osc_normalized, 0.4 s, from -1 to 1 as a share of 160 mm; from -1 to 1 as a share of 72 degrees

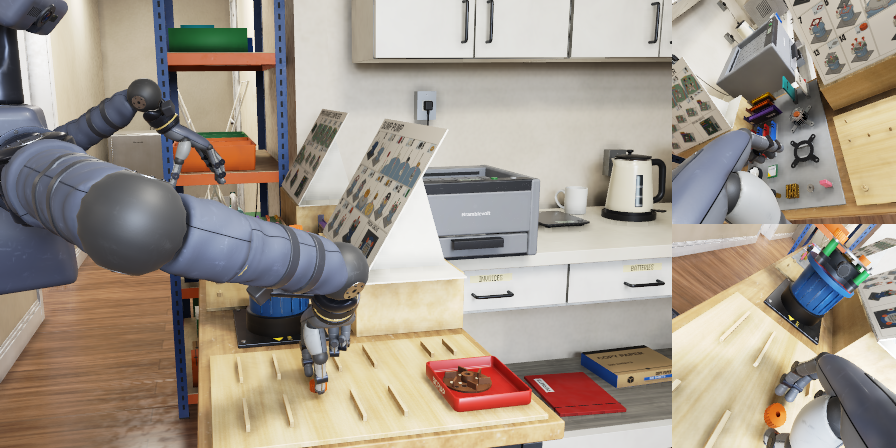R 397 -355 29, 2 4 -100, 36 93 4, 37, tips 15 21 124, 24 73 125, 7 73 125, -10 40 66, -21 39 60. L 471 305 240, 0 0 -100, -100 0 0, 96, tips 15 12 123, 21 -106 124, 4 -106 125, -13 -107 122, -28 -104 102. Base. Camera -62 -1149 446, 52 83 -20, 85 -53 -1

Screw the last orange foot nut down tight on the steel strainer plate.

[0.001, 0.002, -0.033, 0.000, 0.000, 0.000, 0.46, 0.001, 0.022, 0.000, 0.000, -0.029, 0.000, 0.000, -0.037, 0.000, 0.000, 0.000, 0.000, 0.000, 0.000, 0.000, 0.000, 0.000, 0.000, 0.000, 0.000, 0.000, -1.00, 0.000, 0.000, 0.000, 0.000, 0.000, 0.000, 0.000, 0.000, 0.000, 0.000, 0.000, 0.000, 0.000, 0.000, 0.000, 0.000, 0.000, 0.000]
